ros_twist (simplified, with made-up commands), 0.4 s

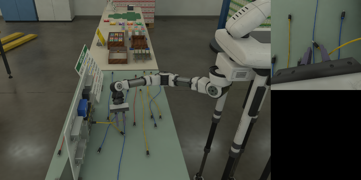R 797 55 58, -11 57 -82, 99 16 -2, 29. Base. Camera 763 1075 939, -4 -85 -53, -100 4 1

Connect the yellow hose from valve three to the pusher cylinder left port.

twist: {linear: {x: 0.006, y: -0.002, z: -0.010}, angular: {x: 0.00, y: 0.00, z: 0.69}}
gripper: {position: 0.029}
cmd_vel: {linear: {x: 0.000, y: 0.000}, angular: {z: 0.000}}
